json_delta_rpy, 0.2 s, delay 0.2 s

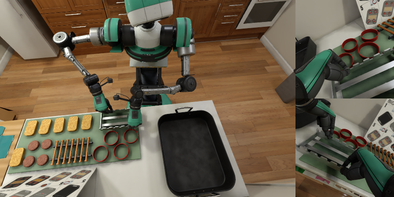R 438 -223 60, -4 26 -96, 99 13 0, 0, tips 15 40 124, 16 54 125, 6 45 63, -10 43 56, -22 42 51. L 533 -97 60, 3 -26 -97, -99 -13 1, 0, tips 15 -41 124, 16 -54 125, 6 -45 63, -10 -42 56, -22 -42 51. Base. Camera 814 35 846, -51 -4 -86, -3 100 -2

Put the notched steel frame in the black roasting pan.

{"right": {"position": {"x": 1.8, "y": 5.0, "z": 23.6}}, "left": {"position": {"x": 2.7, "y": 6.6, "z": 23.9}}}
